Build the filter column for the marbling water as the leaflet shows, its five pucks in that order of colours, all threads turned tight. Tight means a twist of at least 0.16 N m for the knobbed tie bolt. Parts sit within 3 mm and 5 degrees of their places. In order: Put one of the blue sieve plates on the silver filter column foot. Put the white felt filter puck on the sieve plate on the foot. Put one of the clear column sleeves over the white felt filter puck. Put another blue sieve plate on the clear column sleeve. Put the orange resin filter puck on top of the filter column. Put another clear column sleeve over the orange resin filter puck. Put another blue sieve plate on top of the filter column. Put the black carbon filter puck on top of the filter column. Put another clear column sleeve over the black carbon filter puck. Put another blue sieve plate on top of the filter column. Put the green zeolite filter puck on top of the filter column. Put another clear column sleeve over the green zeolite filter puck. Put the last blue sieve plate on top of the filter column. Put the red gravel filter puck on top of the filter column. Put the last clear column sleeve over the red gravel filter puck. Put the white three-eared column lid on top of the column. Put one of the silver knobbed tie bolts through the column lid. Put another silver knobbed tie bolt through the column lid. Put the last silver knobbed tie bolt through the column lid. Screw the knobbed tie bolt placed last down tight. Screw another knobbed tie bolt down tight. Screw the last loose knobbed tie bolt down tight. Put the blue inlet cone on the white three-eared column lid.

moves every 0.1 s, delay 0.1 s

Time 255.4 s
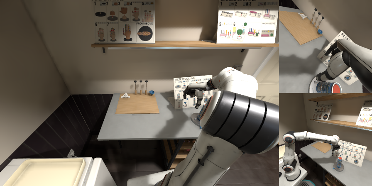C536 R593617388500600500465499594064t521503677i521614678m509562605r486557594l470555585e546538278

R441507518t500511500i500488500
R441507518501501500500t500512500i500495500
R441507518t500512500i500495500
R441507519502501501500t500511500
R442507520t500511500
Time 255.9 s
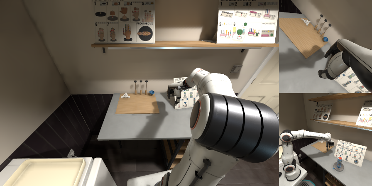C536 R561622399500600500466500594039t521521676i521602678m509562605r486557594l470555585e539537275

R444506520t500505500i500499500
R444507521i500495500m500500499r500500499l500500499
R444507522502501501500t500501500i500499500m500500501r499500500l500501500
R444508523t500505500r500500501
R444507524r500500501
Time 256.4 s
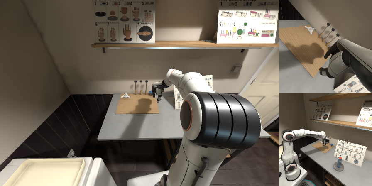C536 R530626410500600501467499594030t521529677i522599678m509561605r486557594l470556584e535538281

R445507526t500503500i500496500m500500499r500500499
R446507529501501501500t500501500i499500500m500501500r500500499l500499500
R448508531t500501500
R450508533m500500501
R450508536502501501500l501500500
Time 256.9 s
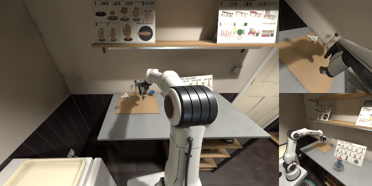C536 R501631426500600500468500595027t521533677i521600678m509562605r486557593l469555585e529544298

R453508537
R454509539
R456510541
R457512542502501501500
R461514539
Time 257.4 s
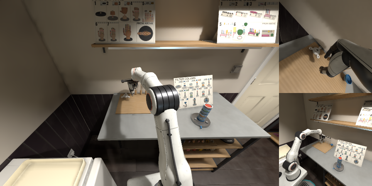C536 R476636447500600500469500595026t521533677i521600678m509562606r486557593l470555585e518560320

R465517535
R476518525503501501500
R488517514
R496509506
R500503503
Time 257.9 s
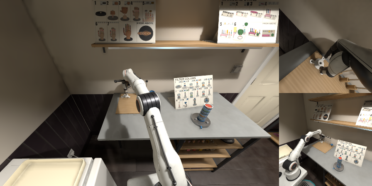C536 R462645460499600502470498595026t521533677i521600678m509562606r486557593l470555585e511575331

hold
hold
R501499500500500500500
hold
hold
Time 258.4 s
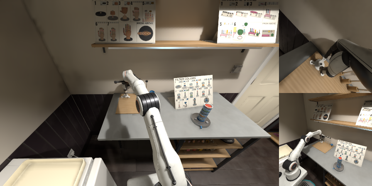C536 R462646461499600502470498596026t521533677i521600678m509562606r486557593l470555585e511575331

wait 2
R502498499
R503498499
hold
R502499499
hold
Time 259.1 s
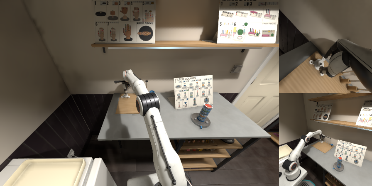C536 R462646461499600502470498596026t521533677i521600678m509562606r486557593l470555585e511575331

hold
R500507498
R498516497
R499518498
R500514499
R501507499
